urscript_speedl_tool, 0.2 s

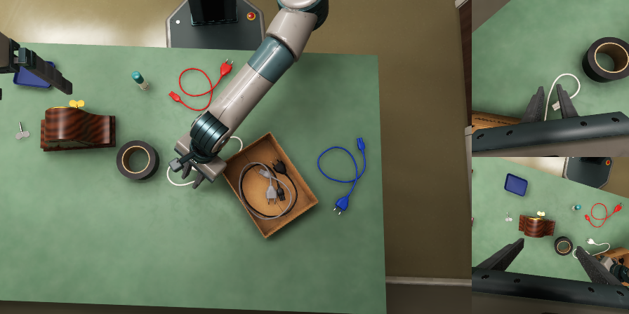R -399 552 212, 0 100 0, 100 0 8, 128. L -125 850 57, -29 90 -33, -75 0 66, 31. Camera 906, 0 99 14, 100 0 0

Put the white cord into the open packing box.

speedl(in_tool([0.000, 0.000, 0.000, 0.00, 0.00, 0.00]), a=5) # right
rq_move(0) # right
speedl(in_tool([-0.052, -0.021, 0.060, 0.04, -0.01, -0.08]), a=5) # left
rq_move(193) # left
